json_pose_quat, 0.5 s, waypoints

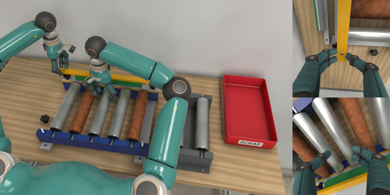R 466 7 142, 1 1 -100, 45 89 1, 52, tips 0 -35 145, 12 34 146, -12 34 146. L 570 216 153, 4 0 -100, -100 0 -4, 18, tips 0 19 145, 12 -17 146, -12 -17 146. Base. Camera -211 -262 920, 66 10 -74, 15 -99 1
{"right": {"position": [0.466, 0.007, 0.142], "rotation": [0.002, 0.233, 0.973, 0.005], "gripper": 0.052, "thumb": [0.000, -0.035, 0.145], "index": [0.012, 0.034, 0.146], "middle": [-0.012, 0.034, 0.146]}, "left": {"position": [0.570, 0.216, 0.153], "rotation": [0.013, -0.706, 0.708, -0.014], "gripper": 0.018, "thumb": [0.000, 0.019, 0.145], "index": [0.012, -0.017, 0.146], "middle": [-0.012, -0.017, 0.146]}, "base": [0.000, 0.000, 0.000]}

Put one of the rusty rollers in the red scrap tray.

{"right": {"position": [0.442, 0.091, 0.114], "rotation": [0.003, 0.001, 1.000, 0.006], "gripper": 0.053, "thumb": [0.000, -0.036, 0.145]}, "left": {"position": [0.570, 0.216, 0.154], "gripper": 0.003, "thumb": [0.000, -0.002, 0.136], "index": [0.012, -0.001, 0.140], "middle": [-0.012, -0.003, 0.141]}}
